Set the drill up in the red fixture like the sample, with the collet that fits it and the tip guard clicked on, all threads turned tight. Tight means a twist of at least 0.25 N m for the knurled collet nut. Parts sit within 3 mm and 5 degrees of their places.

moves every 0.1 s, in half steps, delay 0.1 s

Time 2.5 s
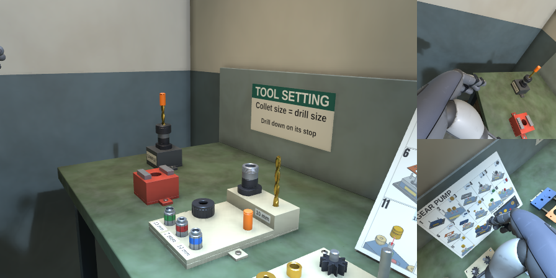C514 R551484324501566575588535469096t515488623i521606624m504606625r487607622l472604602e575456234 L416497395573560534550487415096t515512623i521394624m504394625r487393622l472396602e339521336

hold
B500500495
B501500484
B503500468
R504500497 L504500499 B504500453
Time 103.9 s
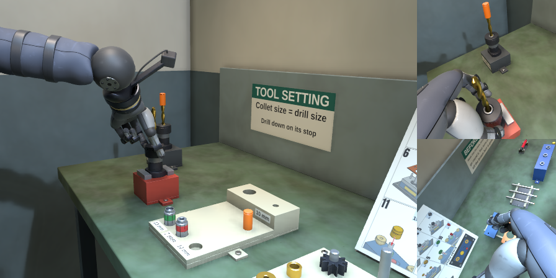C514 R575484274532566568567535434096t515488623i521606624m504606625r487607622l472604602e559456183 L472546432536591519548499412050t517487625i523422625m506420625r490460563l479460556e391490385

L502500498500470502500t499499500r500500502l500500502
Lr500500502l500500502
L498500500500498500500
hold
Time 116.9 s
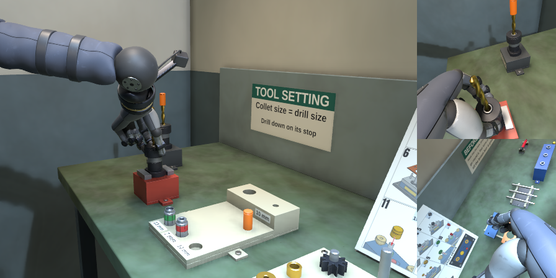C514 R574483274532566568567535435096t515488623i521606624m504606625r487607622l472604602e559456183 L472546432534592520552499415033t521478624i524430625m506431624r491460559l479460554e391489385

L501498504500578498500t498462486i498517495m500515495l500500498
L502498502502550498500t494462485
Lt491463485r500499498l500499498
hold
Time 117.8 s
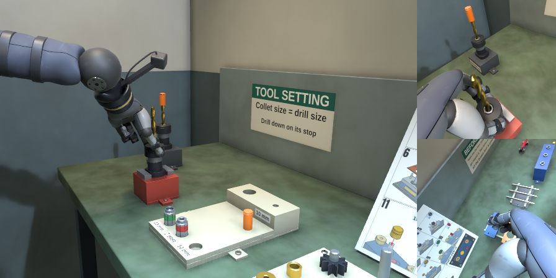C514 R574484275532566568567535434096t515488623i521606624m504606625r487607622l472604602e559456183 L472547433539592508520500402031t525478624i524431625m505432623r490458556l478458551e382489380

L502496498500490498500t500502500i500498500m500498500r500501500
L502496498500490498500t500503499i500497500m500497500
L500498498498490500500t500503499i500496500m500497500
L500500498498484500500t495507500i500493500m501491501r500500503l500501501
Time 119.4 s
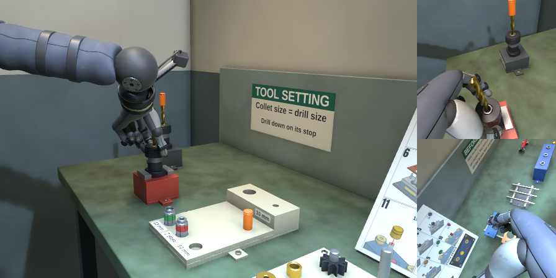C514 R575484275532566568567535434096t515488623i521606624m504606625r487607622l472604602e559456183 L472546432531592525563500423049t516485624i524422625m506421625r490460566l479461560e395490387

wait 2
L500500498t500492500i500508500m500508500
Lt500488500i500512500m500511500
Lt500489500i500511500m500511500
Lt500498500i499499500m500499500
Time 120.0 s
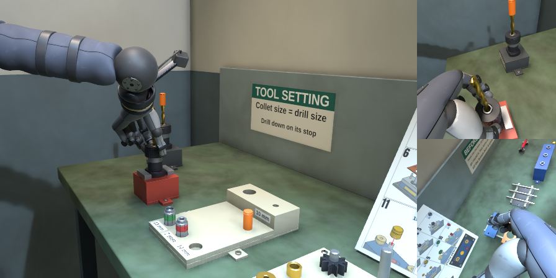C514 R575484275532566568567535434096t515488623i521606624m504606625r487607622l472604602e559456183 L472546432531592525563500423036t515479624i524430625m506428625r490460566l479461560e395490387

Lt501484496i498504498m500505497r500500498l500499498
L500500500500494500500t503470491i498511497m500512495r500500497l501500497
Re500502500 L502500498500458500500t503465487i498516496m500516494l501499497e551492521
L504500497500430500500i498516496r500500497l501499497
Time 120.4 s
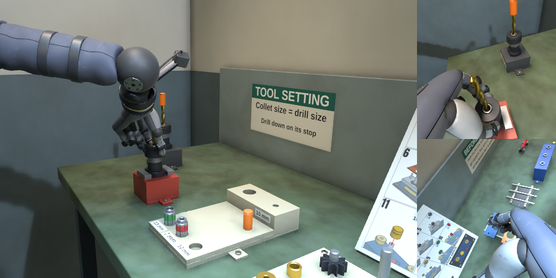C514 R575484274532566568567535434096t515488623i521606624m504606625r487607622l472604602e559456183 L472546432530592527568499426033t515477624i524430625m506428625r490460564l479461557e396490388

L502500500500474502500t504464487i498519495m499520494r500500497
L496500501500540502500t508466487m498522492l500500498
L488500502500574498500t510467488r500500497l500500498
L491500504500582498500
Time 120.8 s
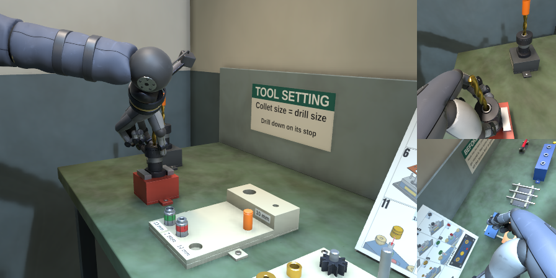C514 R575484274532566568567535435096t515488623i521606624m504606625r487607622l472604602e559456183 L472546432531592525564500423032t516477624i524430625m505429625r491460561l479460554e395489387

L497500505500582500500t503464486m500518493r500500497l500499498
L501500504500576500500t498463485m501515494l500499498
L504496501502550498500t494462486m501513496r499499498
Lt491464486l500499499
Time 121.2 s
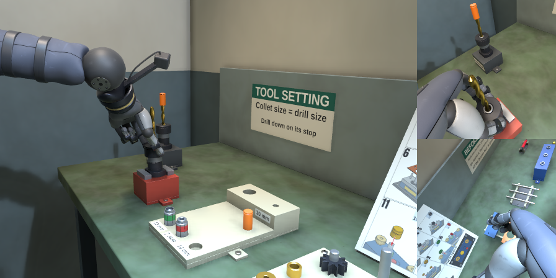C514 R575484275532566568567535434096t515488623i521606624m504606625r487607622l472604602e559456183 L472547433539592508520500402030t526477624i524431625m504432623r490460558l479459552e382490380

Lt489464486l500499499
Lt488464485r500499499
hold
Lt487464485i498516495m502514496r500498499
L500496498500500498500t494481495i499508498m501507498r500499500
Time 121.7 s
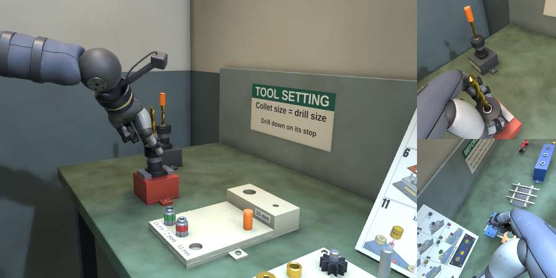C514 R575484275532566568567535434096t515488623i521606624m504606625r487607622l472604602e559456183 L472547433539592508519500402030t524476624i524432625m504431623r490458556l478458551e382490380

L500496498500494498500t501500500i500499500m500501500r500501500
L500496498499492496500t501502500i500498500m500499500
L500496498500492498500t501502500i500497500m500498500
L498498498500490500500t500503500i500496500m500497500
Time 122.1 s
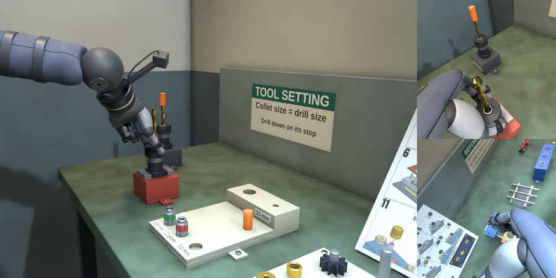C514 R575484275532566568567535434096t515488623i521606624m504606625r487607622l472604602e559456183 L472546433540591510525500403034t525479624i524430625m503429624r490459556l478458551e382490380

L500502498498488500500t497508499i500493500m501492500r500501502l500501501
L500504498498470500500t493507500i500493500m502491501r500501504l501503503
L502502498498436500500t492504500m502495501r500501507l500501504
L503500495500432500500m502499501r500500506l500501503
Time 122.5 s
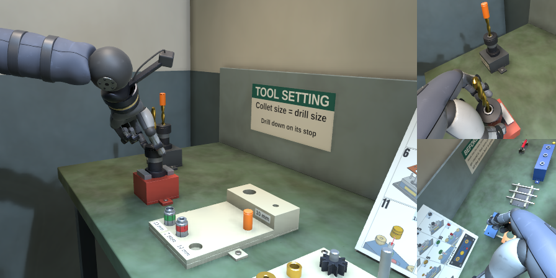C514 R574484274532566568567535434096t515488623i521606624m504606625r487607622l472604602e559456183 L472546432537591517543499410049t521486624i524422625m505421624r490460559l479460553e386490382

L504500497500464502500t496499500
L500500500500490502500i499500500r500500502l500500503
Lr500500502
L498500498
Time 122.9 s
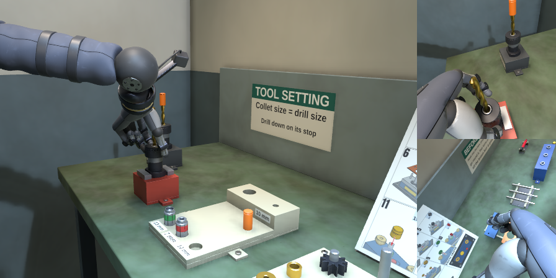C514 R575484275532566568567535434096t515488623i521606624m504606625r487607622l472604602e559456183 L472546432532591526564499423049t516485624i524421625m506421625r490460564l478460556e395490387

Lt499492500i500508500m500508500l501501503
L502500500500500502500t499488500i500512500m500512500l501501502
Lt500488500i500512500m500512500e507494503
Lt500498500i500499500m500499500
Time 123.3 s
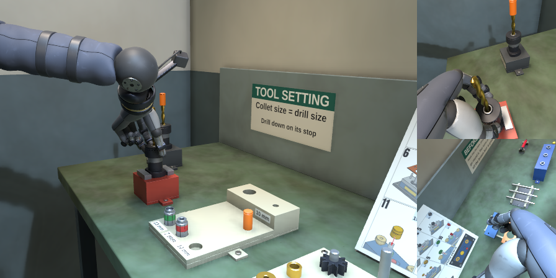C514 R575484275532566568567535434096t515488623i521606624m504606625r487607622l472604602e559456183 L472546432531592526564500423036t515480625i524430625m506428626r490460566l479461559e395490387

L500500500t502484496i499503498m500505497r500499498l500500498
Lt503470490i498510496m500511494r500500497
L500500500500476500500t504464487i498515496m499516494l501500497
L502500498500434500500t503467488m499516494r500500497e579492530
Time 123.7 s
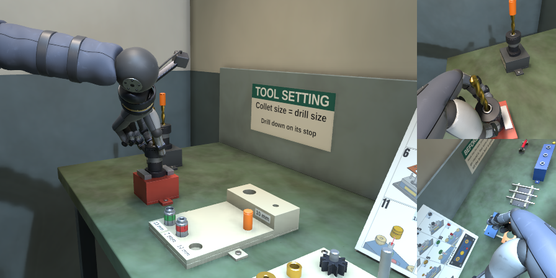C514 R575484275532566568567535434096t515488623i521606624m504606625r487607622l472604602e559456183 L472546432531591526566500425033t515477624i523430625m506428625r490460564l479461558e396489388

L504500497500446502500i499517496m499518494r500500497l501499498
L498500500500510502500t507467488m499521492r500500497l500500498
L488500502498560500500t511467488i498518495m499524491r500500497l500500498
L489500504500578498500l500500498
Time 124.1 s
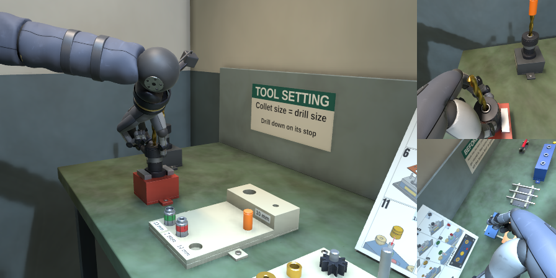C514 R575484275532566568567535434096t515488623i521606624m504606625r487607622l472604602e559455183 L473546432526592530575500434033t512476624i524430625m506427625r490460560l479460555e403488390

L495500505500580500500t506464487m500520493r500499497l500499498
L499500506500582500500t502463486i497517495m500517494l500499498
L503498504502566498500e438508463
L502496500502534498500t493462485m500514495r499499499l500499499
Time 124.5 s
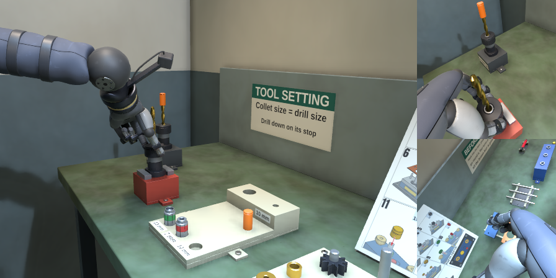C514 R574484275532566568567535434096t515488623i521606624m504606625r487607622l472604602e559456183 L471547433538592510528499404031t526478624i523431625m506432624r491459557l479460552e385489382

L502494498t490463486m500513496l500499499
Lt488463486r499499499
hold
L502496498500502498500t492473491i499512497m501509497
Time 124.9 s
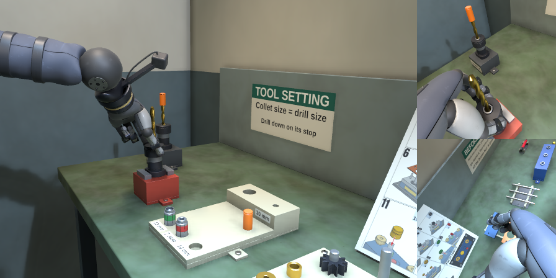C514 R575484275532566568567535434096t515488623i521606624m504606625r487607622l472604602e559456183 L472547433538592508520500402030t525477624i523431625m504432623r490458556l478459551e382490380

L502496498499496496500t497493498i500504499m501503499
L502496498499492496500t501501500i500499500m501500500
L502498498500492498500t501503500i500498500m500499500
L500498498500490498500t501503500i500497500m500498500
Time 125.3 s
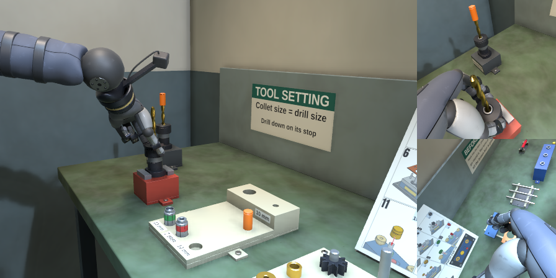C514 R574484275532566568567535434096t515488623i521606624m504606625r487607622l472604602e559456183 L472546433539591510526500403035t525480625i523430625m504430624r490458556l478459551e383490381

L500498498500490500500t500504500i500496500m500497500r500500501l500500501
L500500498500482500500t495508500i500493500m501490501r500501504
L502502498498450500500t492505500m502491501l501502505
L501502496498428500500t492502500m502495501r500501507l500501503e575494541
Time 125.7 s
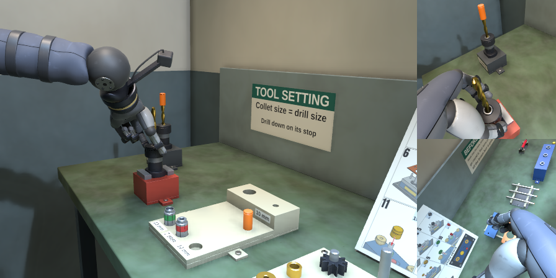C514 R574484274532566568567535434096t515488623i521606624m504606625r487607622l472604602e559456183 L472546432537591518545499411049t522486625i523423625m505421625r490459559l478459553e388490384

L504500497500450502500t494500500l501503504
Lr500500504l501502503
Lr500500502l501501503
Lt499499500r500500502
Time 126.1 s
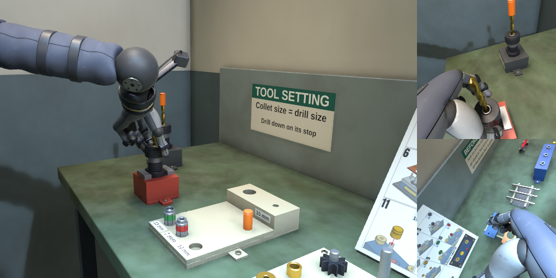C514 R575484275532566568567535434096t515488623i521606624m504606625r487607622l472604602e559456183 L473546433532591526564500423049t516486625i523422625m506421625r490460565l479462557e395489387

hold
Lt499500500i500498500m500499500l500499501
L502496500t500504500i500495500m500496500
L500488498
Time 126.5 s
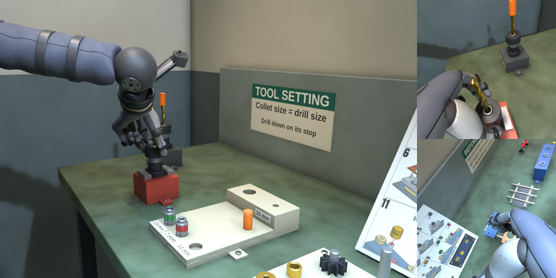C514 R575484275532566568567535434096t515488623i521606624m504606625r487607622l472604602e559456183 L472546433531591525563500423050t515485625i523421625m506420625r490460566l479461559e395489387

L498476498
L500466500t500502500
L500470500
L500486500
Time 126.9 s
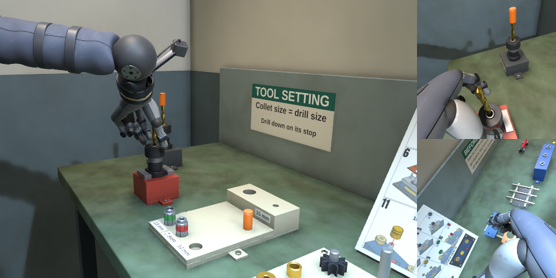C514 R574484275532566568567535434096t515488623i521606624m504606625r487607622l472604602e559456183 L472541432532591525563500423057t515489625i523417625m506417625r490460566l479461559e395488387

hold
hold
hold
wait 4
L500484500t500495500i500505500m500505500
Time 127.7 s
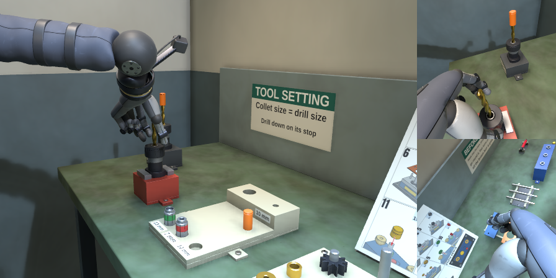C514 R575484275532566568567535434096t515488623i521606624m504606625r487607622l472604602e559456183 L472540432531591525563500423058t515490625i523417625m506417625r490460566l479461559e394488387

L498466500t500489500m500510500
L498448498t500494500i500505500m500505500
L500434498t500496500i500505500m500505500
L500424500t500497500i500505500
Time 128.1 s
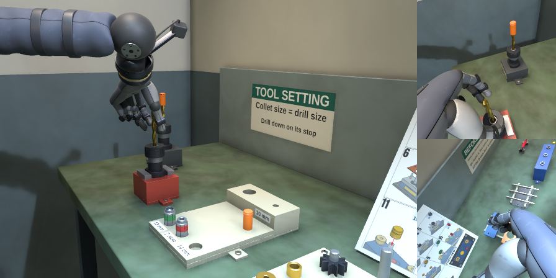C514 R575484275532566568567535434096t515488623i521606624m504606625r487607622l472604602e559456183 L472531432532591525563500423044t515482625i523422625m506424625r490460566l479461559e394488387

L502424500t500501500i500501500m501500500
L507438493498502500500t500491498i500504499m500504499r500500499
L515456485498504500500t500498500i500502500m500501500r501500500
L531480470498506502500t500490498i500505499m500505499r500500499l500500499e524486508
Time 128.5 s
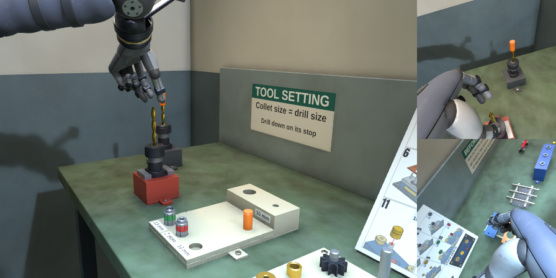C514 R575484275532566568567535434096t515488623i521606624m504606625r487607622l472604602e559456183 L473517431532592524563499422036t515478624i523427625m506427625r490460566l479461559e395486387

L548500454498508502500t500503501i500500501m500499501r500500501l500500501e535480512
L561516444499510504500r499500500e544486516
L567530436499512504500
L569542434497514505500t500502500
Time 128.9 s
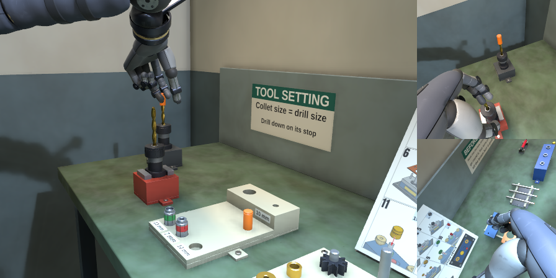C514 R575484274532566568567535434096t515488623i521606624m504606625r487607622l472604602e559456183 L484518421531593521557500418036t515478625i523428626m506427625r490460566l478461560e402483390

L565548437497514505500
L563552437497512505500r501500500l501500500
L564554439496512503500e573498509
L562556441496512503500e571504507
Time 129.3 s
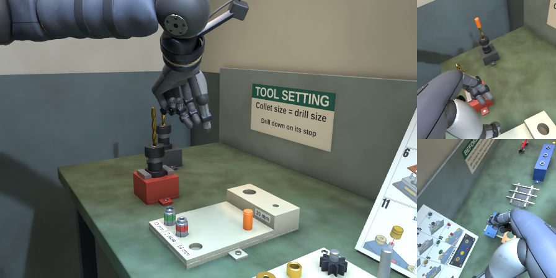C514 R574484275532566568567535434096t515488623i521606624m504606625r487607622l472604602e559456183 L498529406530594517549500413037t515479624i523427626m506427626r490460566l479461560e417483393

L560556442497512505500e572514505
L558562442497514505500e573520500
L553566447499514504500e569522497
L545560457498510502500e562520492
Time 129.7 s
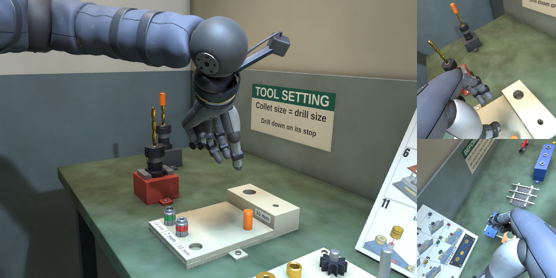C514 R575484275532566568567535434096t515488623i521606624m504606625r487607622l472604602e559456183 L511542394528595512540500408037t515479624i523427626m506427626r490460566l479461560e433485394

L532554467498508502500e546518495
L519544482498506502500
L509530492
L502516498500502500500
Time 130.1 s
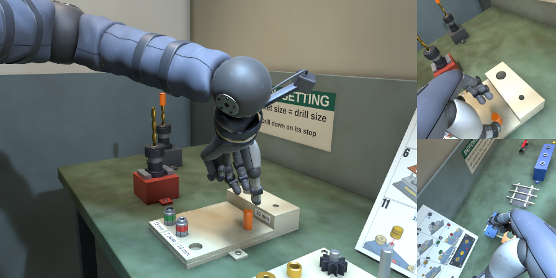C514 R575484274532566568567535434096t515488623i521606624m504606625r487607622l472604602e559456183 L518553388526596510536500407037t515479624i523427626m506427626r490460566l479461560e444489393

hold
hold
hold
L500508500t500495500i500506500m500505500
L498518500
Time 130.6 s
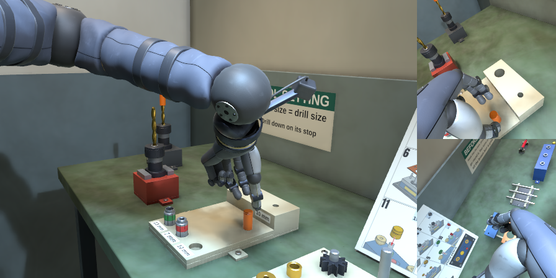C514 R575484275532566568567535434096t515488623i521606624m504606625r487607622l472604602e559456183 L518554387526596510535500406037t515479624i523427626m506427626r490460566l479461560e444490393

L498528500500502500500t500495500i500506500m500506500
L498532502t500496500i500506500m500506500
L500528500t500496500i500506500m500506500
L500520500t500496500i500506500m500506500
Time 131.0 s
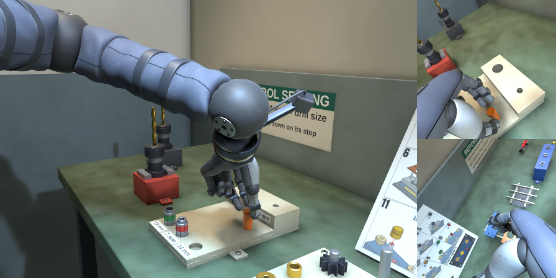C514 R575484275532566568567535434096t515488623i521606624m504606625r487607622l472604602e559456183 L518560388526596509534500406024t515474624i523435626m506434626r490460566l479461560e444493393

L500510500t500496500i500506500m500506500
Lt500496500i500506500m500506500
Lt500496500i500507500m500506500
Lt500495500i500507500m500506500
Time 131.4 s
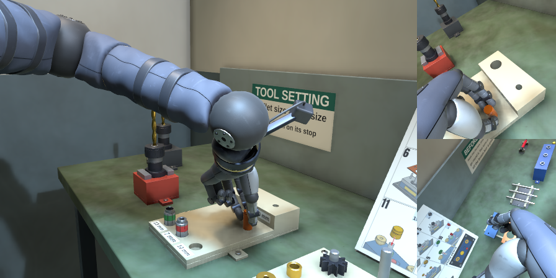C514 R575484275532566568567535434096t515488623i521606624m504606625r487607622l472604602e559456183 L518562388527596509534500406012t515469624i523442626m506441626r490460566l479461560e445495392

Lt500498499i500503499m500501499
Lt500493498i499503498m500502498r500500499l500500499
Lt501488496i499505497m500504497r500500497l500500497
Lt502485496i499503498
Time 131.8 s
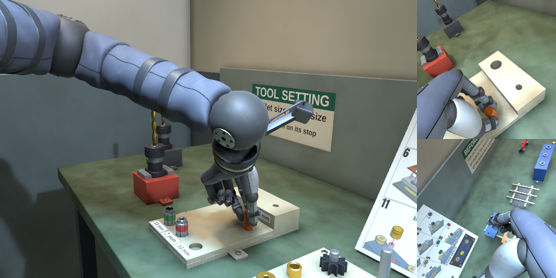C514 R575484274532566568567535434096t515488623i521606624m504606625r487607622l472604602e559456183 L518562388527596509534500406010t515470625i524447627m506444625r490460566l479461560e445494392

Lt502489497i500501498m500502499r500500497l501500497
Lr500500497l501500498
L500498500l501500498
L498486500t500493498i499503498m500504498r499500497l500500498
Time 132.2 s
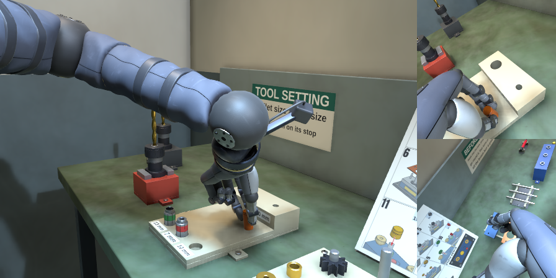C514 R575484275532566568567535434096t515488623i521606624m504606625r487607622l472604602e559456183 L518562388527596509534500406008t516467624i524446626m506443625r491460562l479461556e445494392

L494472503
L484458513500498500500t500493498i499505498r500500497l500500498e480476504
L474446525e465468507
L464436537500498500500t500492498m499505498r500499498l500499498
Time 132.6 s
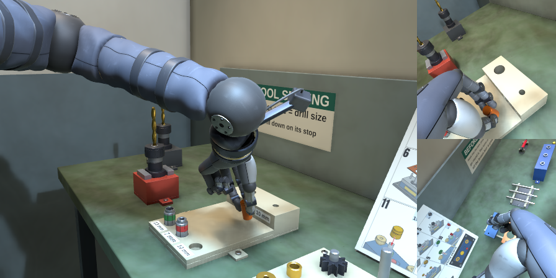C514 R575484275532566568567535434096t515488623i521606624m504606625r487607622l472604602e559456183 L516557389526596510535500406008t516467624i524445625m507443625r490460559l479460554e442492393

L453432543
L448430549500496500500r499499499
L445432553t500491498i498504499r500499499l500499499
L445434553500496500500
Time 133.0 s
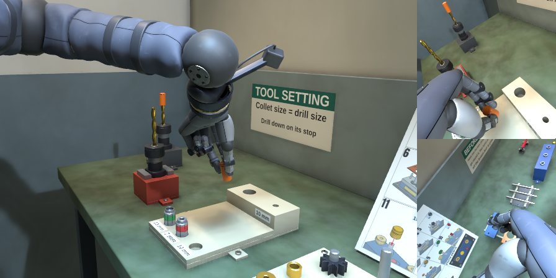C514 R575484275532566568567535434096t515488623i521606624m504606625r487607622l472604602e559456183 L507542398526596510537500407007t516467624i524446625m506443625r490459558l479459552e428486394

L445436553t500491497r500499499l500499499
L445438555500498500500i499505498r500499499
L444440557500496500500m500505498
L440442558i499506498r499499499
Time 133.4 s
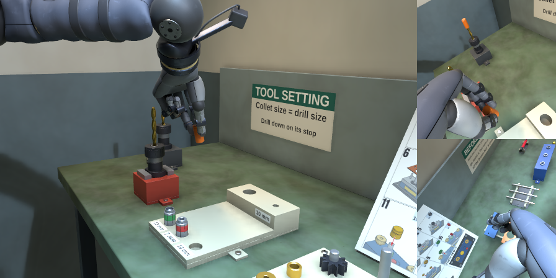C514 R575484275532566568567535434096t515488623i521606624m504606625r487607622l472604602e559456183 L495528410526596510538499408007t516466624i524445626m506443625r490458556l478458551e412483392

L439446556500498502500
L441450556500496502500t500490497
L443456556m500506497r500499500
L450468550502498500500
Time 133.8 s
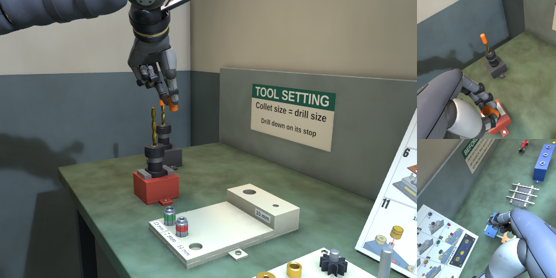C514 R574484275532566568567535434096t515488623i521606624m504606625r487607622l472604602e559456183 L481516423525596511541499409007t516467624i524446626m506443625r489458556l478458551e400483389

L459484540502498500500
L474502525
L488514510
L496514503
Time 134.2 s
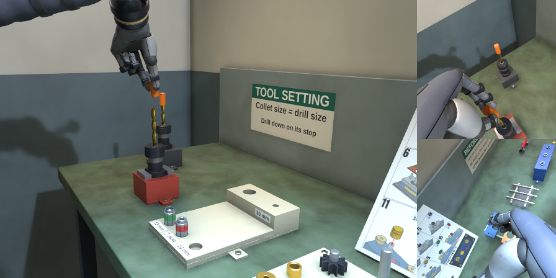C514 R574484275532566568567535434096t515488623i521606624m504606625r487607622l472604602e559456183 L472512431526596512542500409007t516467624i524446626m506444625r490457556l478458551e394485387

hold
hold
hold
L502500500498500502500
L504504501498500509500
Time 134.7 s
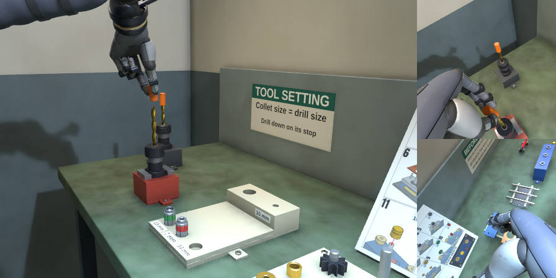C514 R575484275532566568567535434096t515488623i521606624m504606625r487607622l472604602e559456183 L472514432525596512542500409007t516467624i524446626m506444625r490457556l478458551e393485386

L504504501496500513500
L504504501494500513500e522484506
L504504501494498513500
L502502502494498513500
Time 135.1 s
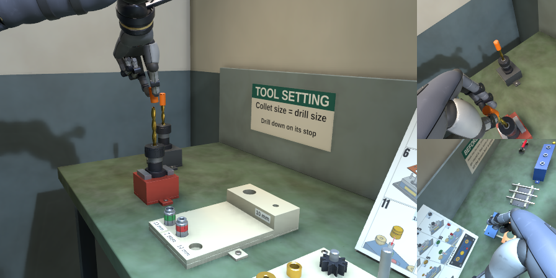C514 R575484275532566568567535434096t515488623i521606624m504606625r487607622l472604602e559456183 L473515432517598508542501409007t516467624i524446626m506444625r490457556l478458551e398482388

L502504500494500513500
L502506502496500513500
L502508502498500511500
L502510500
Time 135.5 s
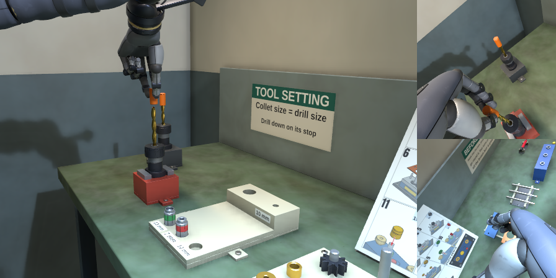C514 R575484275532566568567535434096t515488623i521606624m504606625r487607622l472604602e559456183 L473516432507600505542502409007t516467624i524446626m506444625r490457556l478458551e402481390

L500510500
L500510500
L500510500
L500510500
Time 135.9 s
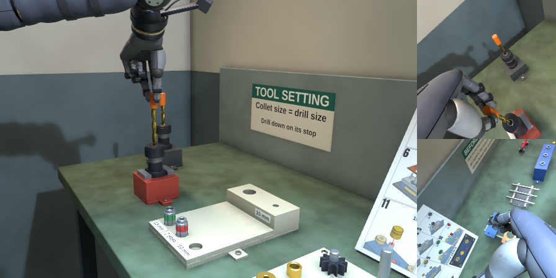C514 R575484275532566568567535434096t515488623i521606624m504606625r487607622l472604602e559456183 L473518432506600505542502409007t516467624i524446626m506444625r490457556l478458551e402482390

L500510500
L500510500
L500510500
L500510500
